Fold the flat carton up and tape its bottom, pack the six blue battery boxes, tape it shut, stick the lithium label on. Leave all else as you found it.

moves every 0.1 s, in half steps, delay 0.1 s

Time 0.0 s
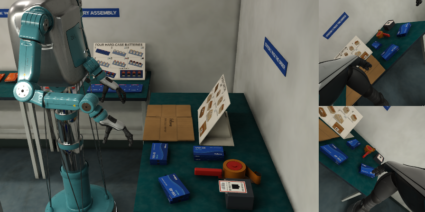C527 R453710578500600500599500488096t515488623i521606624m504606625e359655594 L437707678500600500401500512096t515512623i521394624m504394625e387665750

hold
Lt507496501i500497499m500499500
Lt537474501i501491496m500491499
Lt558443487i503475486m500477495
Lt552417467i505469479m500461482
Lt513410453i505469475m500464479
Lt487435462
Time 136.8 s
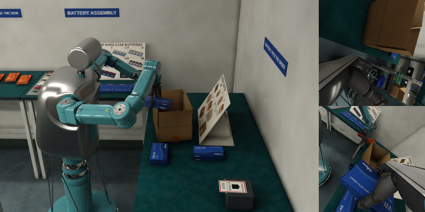C527 R494697650493598480531521593081t516499625i521596625m504594626e461680583 L465733743465480409465412533096t515512623i521394624m504393625e409689810

B501500501
B502499504
B503498507
B503498509
B504497510
B505497512
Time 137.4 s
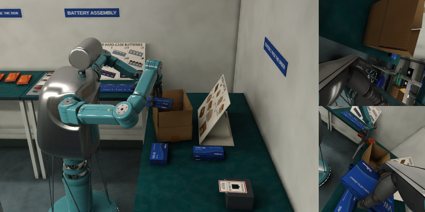C527 R495697652494598480529521594081t516499625i521596625m504594626e465680585 L464733744467480408464412532096t515512623i521394624m504393625e407689810

B506497515
B507496516
B507496516
B507496516
B507496516
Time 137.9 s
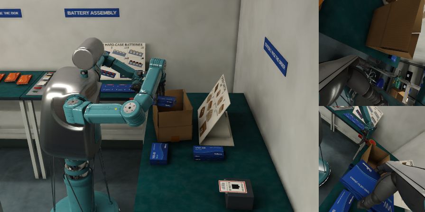C527 R500697657495598480523521595081t516499625i521596625m504594626e474680588 L464733747472480406463412530096t515512623i521394624m504393625e402689810

B507496516
B506496515
B505497513
B505497511
B504498509
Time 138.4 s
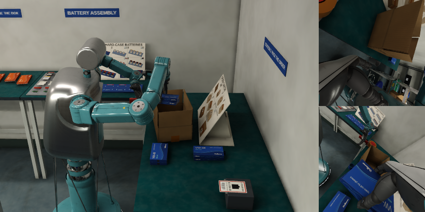C527 R504697662496598480518521596081t516499625i521596625m504594626e482680591 L463733750478480405461412528096t515512623i521394624m504393625e398689809

B503498507
B502499504
Rt501534499 B501499503
B505497512
B512493529
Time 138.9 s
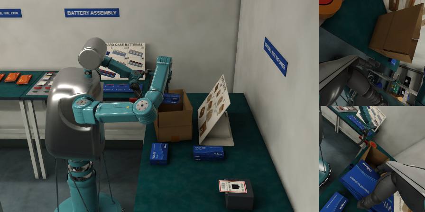C527 R506697664496598479516521596081t516499625i521596625m504594626e484680592 L463733751479480404460412527096t515512623i521394624m504393625e397689809

B519490545
B524487555
B526486558
B523487554
B518491542
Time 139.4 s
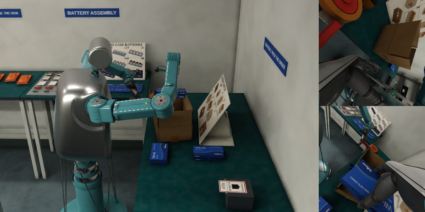C527 R517697682500598479497521598081t515499625i521596625m504594626e512680610 L459733760498480402456412519096t515512623i521394624m504393625e382689804

B510495524
hold
hold
hold
hold
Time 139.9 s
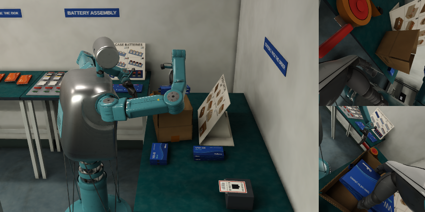C527 R520697689501598479492521597081t515499625i521596625m504594626e517680614 L457733762504480402455412517096t515512623i521394624m504393625e379689803

hold
hold
R495532507500498500500
R492562514
R495556513500498500500
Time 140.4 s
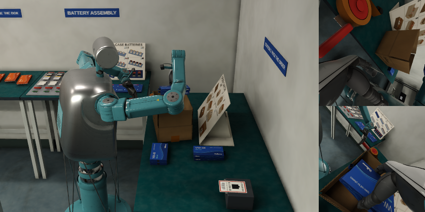C527 R520701690502598479491521597081t515499625i521595625m504594626e517683614 L457733762504480402455412517096t515512623i521394624m504393625e379689803

R498526506
hold
hold
hold
R498538506
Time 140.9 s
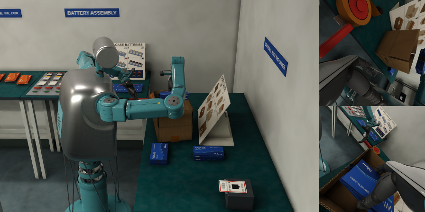C527 R519707691502598479490521597081t515499625i521595625m504594626e517685614 L457733763504480402455412517096t515512623i521394624m504393625e379689803

R494576511500498500500
R495594507
R497592501
R498590499e496544483
R500590500e494542483
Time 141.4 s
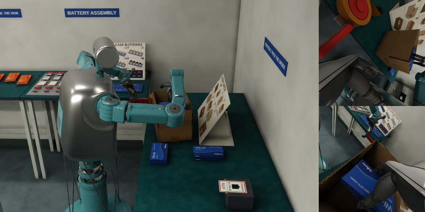C527 R518729692502598479489521597081t515499625i521595625m504594626e517698611 L457733762504480402455412517096t515512623i521394624m504393625e379689803

R500590500e492544486
R500590500e491546490
R500588500e490544492
R500584500e489540494
R500570500
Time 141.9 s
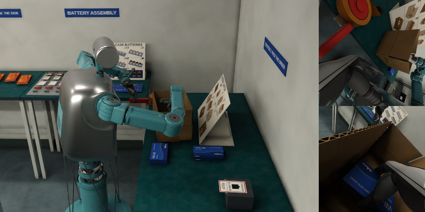C527 R518753693502598479489521597081t515499625i521595625m504594626e515709609 L457733763504480402455412517096t515512623i521394624m504393625e379689803

R500554500
R500530500
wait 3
Rt500517501i499487501m500496500
R500500500t499500500i500499500m500499500
Rt500499500i500501500m500501500
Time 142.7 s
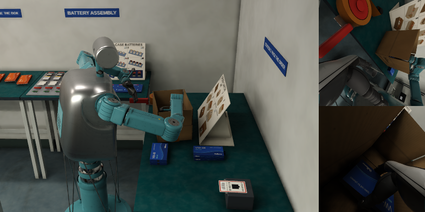C527 R518760692502598479489521597082t515498625i521596625m504594626e513713609 L457733763504480402455412517096t515512623i521394624m504393625e379689803

Rt500499500i500502500m500502500
Rt500499501i500502501m500503500
Rt500499500i500502500m500503500
Rt500495499i500504500m500508500
Ri500505499
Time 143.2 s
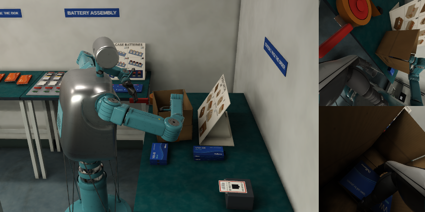C527 R518760692502598479489521597088t515495625i521599626m504598626e513713609 L457733762504480402455412517096t515512623i521394624m504393625e379689803

Rt500495499
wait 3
Rm500500499
hold
R500502500
Ri500502499
R500484500
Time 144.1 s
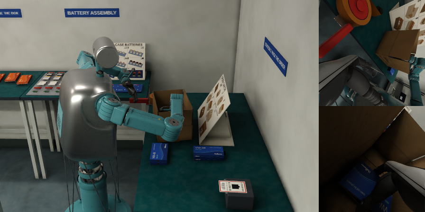C527 R518761693502598479489521597096t515490624i521603625m504604625e513713609 L457733763504480402455412517096t515512623i521394624m504393625e379689803

R500452500
R500422500i500503499
R500408500i500503499
R500400500
R500396500
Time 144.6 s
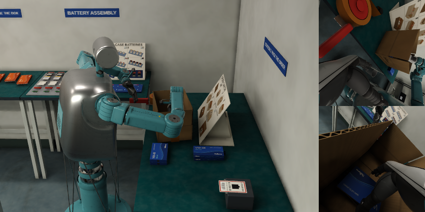C527 R518744692502598479489521597096t515490624i521602626m504604625e516704610 L457733762504480402455412517096t515512623i521394624m504393625e379689803

R500394500e510440512
R500394500e508438514
R498400495500498500500t500498499i500504498m500502500e505444510
R496408483502492501500
R491432456501480503500
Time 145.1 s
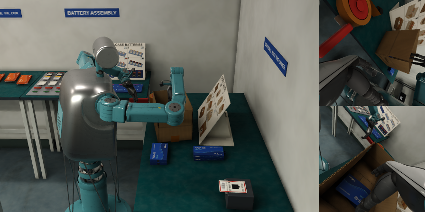C527 R518719692503598480489521597096t515490624i521602626m504604625e517692612 L457733763504480402455412517096t515512623i521394624m504393625e379689803

R483462421502464505500
R478484395504452506500
R477492386506448507500
R475494386505448508500
R473498385503448508500
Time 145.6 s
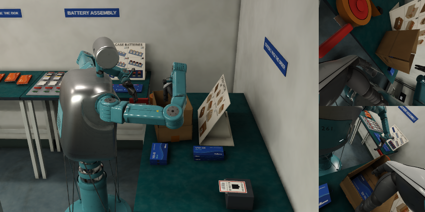C527 R513708669505599486453515587096t515488623i521602626m504606625e514693594 L457733762504480402455412517096t515512623i521394624m504393625e379689803

R472512389503448508500
R471532395503446508500e463522424
R470558411503446508500
R470582433506448507500
R473600453506448507500
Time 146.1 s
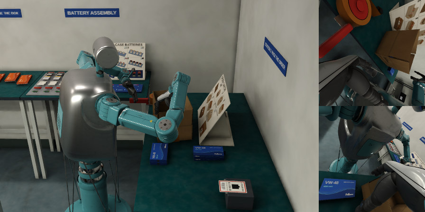C527 R506716643505600493418508556096t515488623i521602626m504606625e504700576 L457733762504480402455412517096t515512623i521394624m504393625e379689803

R475610469503448508500
R476610480503448508500
R477604487504452506500e489538500
R483580489503462503500e494518500
R489544494502478501500e498504499
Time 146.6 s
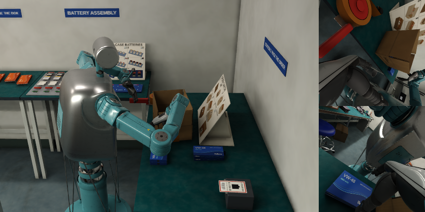C527 R499744636500600499401500514096t515488623i521602626m504606625e500710573 L457734762504480402455412517096t515512623i521394624m504393625e379689803

R497516497502492501500e499496497
R500504500
R500502500500500500500
hold
R500500500
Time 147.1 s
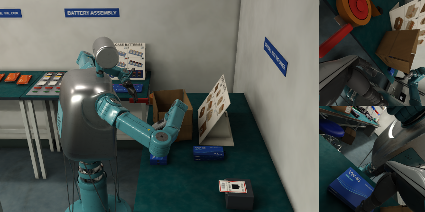C527 R498748636500600500400500508096t515488623i521602626m504606625e500710573 L457733762504480402455412517096t515512623i521394624m504393625e379689803

hold
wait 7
R500506500
R500536500
R502570501500502500500
R502580501
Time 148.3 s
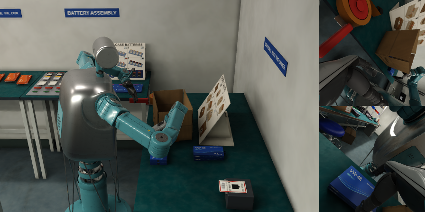C527 R499755636500600500400500508096t515488623i521602625m504606625e499713573 L457733763504480402455412517096t515512623i521394624m504393625e379689803

R500570500
R500542500
hold
hold
Rt500506502i500502499m500496500
R500500500t500510502i500499500m500498500
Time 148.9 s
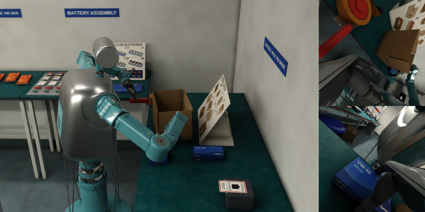C527 R499765636500600500400500509096t515488623i521602625m504605625e498716573 L457733763504480402455412517096t515512623i521394624m504393625e379689803

Rt500518504i500494502m500495501
Rt501524503i500489502m500494501
Rt501527503i500485503m500493501
Rt502535501i499476504m500491501
Rt502534500i499476503m500493500
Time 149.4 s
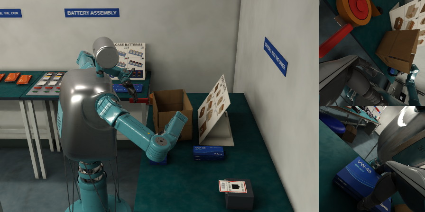C527 R499765636500600500400500509086t515498625i521601626m504597626e498716573 L457733763504480402455412517096t515512623i521394624m504393625e379689803

Rt502536498i499471503m500491500
Ri499473503m500493499
Ri499474503m500494500
hold
Rt503538499i498475503m500496500
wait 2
R502462501
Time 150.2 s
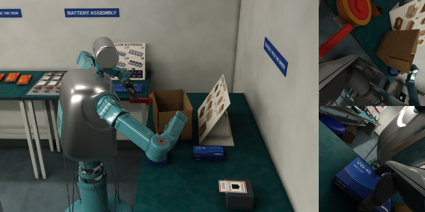C527 R498764636499600500400499509085t514497624i521600626m504594626e498716573 L457733762504480402455412517096t515512623i521394624m504393625e379689803

R502422501501502498500
R500396500500510500500
R498388499498522499500e507452488
R500382500498530499500e506448485
R500380500500534500500e504450489
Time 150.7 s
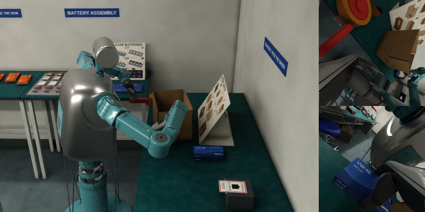C527 R499742636501600500402501519085t514497624i521600626m504594626e500706571 L457733763504480402455412517096t515512623i521394624m504393625e379689803

R501380503499534502500e507454494
R502380507500534500500e510454502
R504386523498534499500e521456519
R509394544500534500500
R515416572500534500500
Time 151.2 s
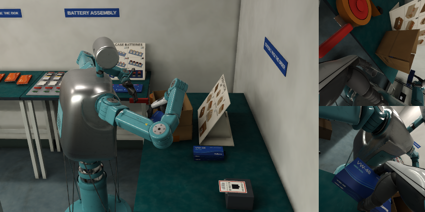C527 R499711639501600499413502549085t514497624i521600626m504594626e504694574 L457733762504480402455412517096t515512623i521394624m504393625e379689803

R518438594500534500500
R520462610500536500500
R522480617500536500500
R523494620500534500500e529478582
R523500620501534498500e522476577
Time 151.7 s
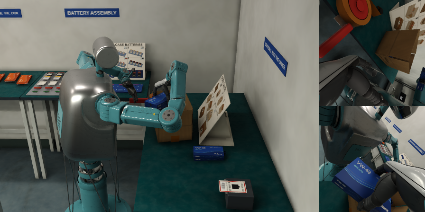C527 R504698666500600498432502573085t514497624i521600626m504594626e514687595 L457733762504480402455412517096t515512623i521394624m504393625e379689803

R523502620501536498500
R523502620501536498500
R525502621501534498500
R525502621501534498500
R525504621501536496500
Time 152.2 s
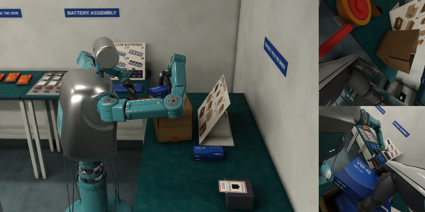C527 R510698697500600496458503591085t514497624i521600626m504594626e517682618 L457733762504480402455412517096t515512623i521394624m504393625e379689803

R522510616501536496500t504538499i499475502e490476584
R517536590501534498500e491494557
R513560561501530498500e497516531
R509556531501520498500e501522509
R506530513501510496500
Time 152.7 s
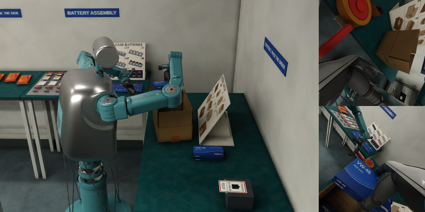C527 R515706720499600496487504599085t515497624i521600626m504594626e515681632 L457734762504480402455412517096t515512623i521394624m504393625e379689803

R501510503
R500504500
R500502500502500501500
hold
hold
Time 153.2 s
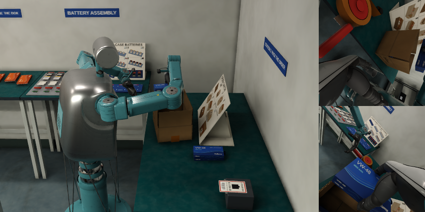C527 R515709721500600497489503599085t515497624i521600626m504594626e516682631 L457733763504480402455412517096t515512623i521394624m504393625e379689803

R504538495
R509576493
R508594495
R503590499
R498590499e500544489
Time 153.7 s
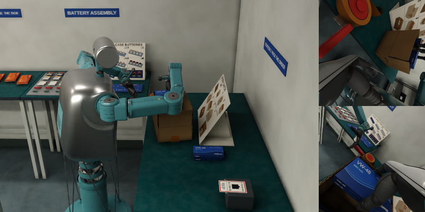C527 R516724720500600497489503599085t515497624i521600626m504594626e517692628 L457734762504480402455412517096t515512623i521394624m504393625e379689803

R498590499e499542491
R500592500e496546494
R500592500e495548496
R500588500
R500584500
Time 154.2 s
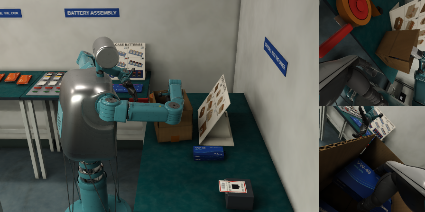C527 R516748720500600497489503599085t515497624i521600626m504594626e516704627 L457734763504480402455412517096t515512623i521394624m504393625e379689803

R500570500
R498552499
R500528500
R500510500
hold
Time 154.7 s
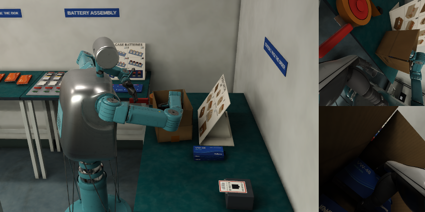C527 R516761721501600497489503599085t515497624i521600626m504594626e514710627 L457733762504480402455412517096t515512623i521394624m504393625e379689803

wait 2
Rt501519501i499488502m500498500
Rt500499500i500501500m500499500
Rm500501500
Rt500499500i500502499m500502500
Rt500499500m500503500
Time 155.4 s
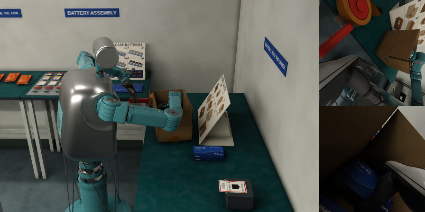C527 R516762721501600497489503599089t515494624i521601626m504594626e514710627 L457734763504480402455412517096t515512623i521394624m504393625e379689803

Rt500498500m500504500
Rt501494500i500503499m500508500
Ri500506498m500507499
R499506497i500508497
Rt500501500m500502499
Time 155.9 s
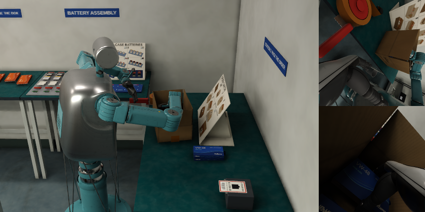C527 R516761721501600497489503599096t515488623i521602626m504603626e514710627 L457733762504480402455412517096t515512623i521394624m504393625e379689803

Ri500504499m500501500
hold
hold
R499506497i501500500
R499488497i500498501
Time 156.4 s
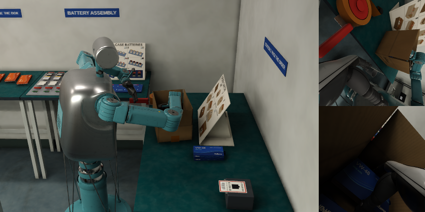C527 R516762721501600497489503599096t515489623i521606624m504604625e514710627 L457733763504480402455412517096t515512623i521394624m504393625e379689803

R499454497
R500418500e511452500
R500398500
R500392500
R500390500
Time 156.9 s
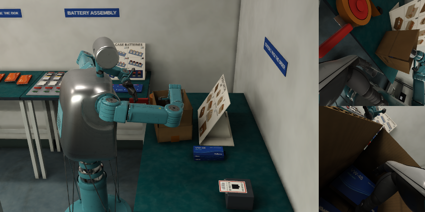C527 R516747720501600497489503599096t515489623i521603625m504604626e516703627 L457733763504480402455412517096t515512623i521394624m504393625e379689803

R500388500
R500388500
R502398488t500499500i500503499m500502500e500440500
R509414465500502500500
R520436435500504500500t500499500
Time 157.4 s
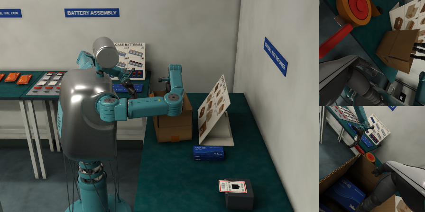C527 R516716719501600497489503599096t515488623i521604625m504605626e517685626 L457733763504480402455412517096t515512623i521394624m504393625e379689803

R529460406499504502500
R533472391499504502500
R533476386500504500500
R533476386500504500500e488496403
R535476385499504502500e481496405
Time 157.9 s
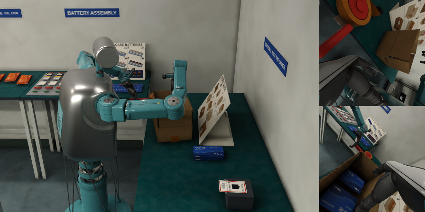C527 R524706693500600498493502600096t515488623i521606624m504606626e516684603 L457733762504480402455412517096t515512623i521394624m504393625e379689803

R535476385499506502500e476498412
R533476384500506500500e472500417
R535480385500504500500e469502424
R539484386500504500500e468504432
R544502390499504502500e466508438
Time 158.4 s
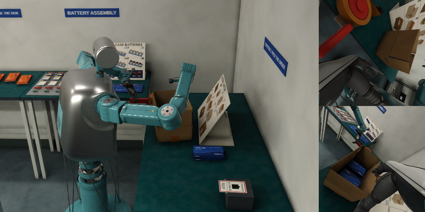C527 R533700662500600499498501600096t515488623i521606624m504606626e508685581 L457733763504480402455412517096t515512623i521394624m504393625e379689803

R551526400499504502500
R558552415500506500500
R559576435
R558592454500504500500
R557600468500506500500
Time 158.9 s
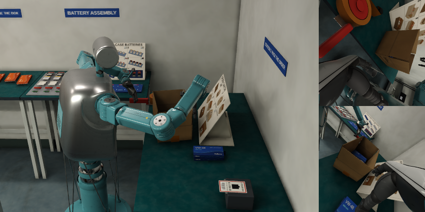C527 R547712640500600500502500600096t515488623i521606624m504606626e502691571 L457733762504480402455412517096t515512623i521394624m504393625e379689803

R556606476498506499500
R554608482498504499500e505530510
R553606484501504498500
R551598485501506498500
R538578489
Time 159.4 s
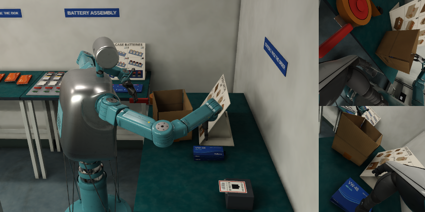C527 R562739634499600500506500600096t515488623i521606624m504606626e504700575 L457734763504480402455412517096t515512623i521394624m504393625e379689803

R522544493
R510516497
R503504499
hold
hold
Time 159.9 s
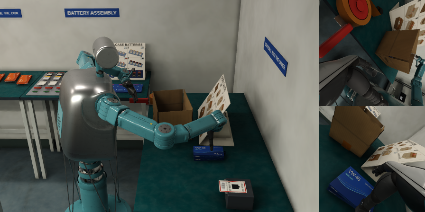C527 R566748633500600500507500600096t515488623i521606624m504606626e505703577 L457733762504480402455412517096t515512623i521394624m504393625e379689803

hold
R496536500
R493572502
R495584502
R499570502
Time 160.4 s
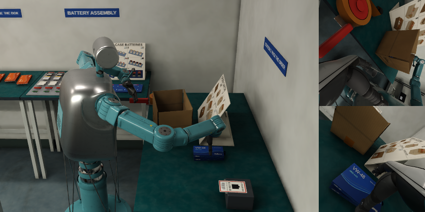C527 R565759633500600500507500600096t515488623i521606624m504606626e504707577 L457733762504480402455412517096t515512623i521394624m504393625e379689803

R500542500
hold
R500502500
Ri500497501m500498500e501492498
Ri500495501m500495500
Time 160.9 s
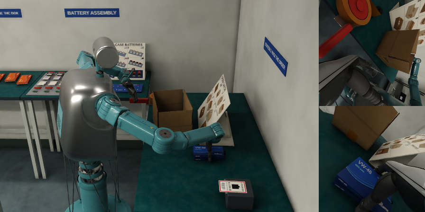C527 R565765633500600500507500600096t515488623i521606624m504606626e504710578 L457733762504480402455412517096t515512623i521394624m504393625e379689803

Ri501500500
Rt500502501i500499501m500501500
Rt500515504i500491503m500498501
Rt500529505i499480504m500493501
Rt501539504i499473504m500488501
